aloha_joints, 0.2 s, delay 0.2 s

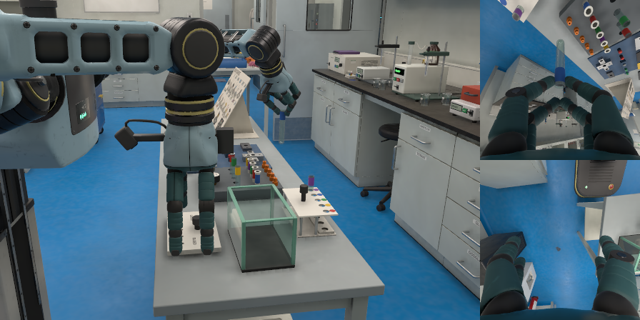R joints 22 109 -15 124 -71 88 117, 349 -383 279, 0 0 -100, 0 100 0, 112, tips 19 -66 131, 19 66 131, -19 66 131, -19 -66 131. L joints 98 46 -93 94 60 -98 6, 584 312 283, 35 47 -81, -79 61 1, 11, tips 19 13 131, 19 -14 131, -19 -7 129, -19 7 129. Torso joints 730. Base. Camera 375 -918 540, 6 95 -32, 100 -7 0
[1.710, 0.808, -1.619, 1.637, 1.051, -1.713, 0.112, 0.10, 0.019, 0.013, 0.131, 0.019, -0.014, 0.131, -0.019, -0.007, 0.129, -0.019, 0.007, 0.129, 0.392, 1.897, -0.258, 2.160, -1.238, 1.528, 2.048, 1.00, 0.019, -0.066, 0.131, 0.019, 0.066, 0.131, -0.019, 0.066, 0.131, -0.019, -0.066, 0.131, 0.730, 0.000, 0.000, 0.000]

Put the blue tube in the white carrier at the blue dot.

[1.619, 0.428, -1.677, 1.246, 1.008, -1.535, 0.071, 0.00, 0.019, 0.008, 0.129, 0.019, -0.005, 0.128, -0.019, -0.005, 0.128, -0.019, 0.006, 0.128, 0.396, 1.898, -0.255, 2.159, -1.233, 1.531, 2.047, 1.00, 0.019, -0.066, 0.131, 0.019, 0.066, 0.131, -0.019, 0.066, 0.131, -0.019, -0.066, 0.131, 0.729, 0.000, 0.000, 0.000]
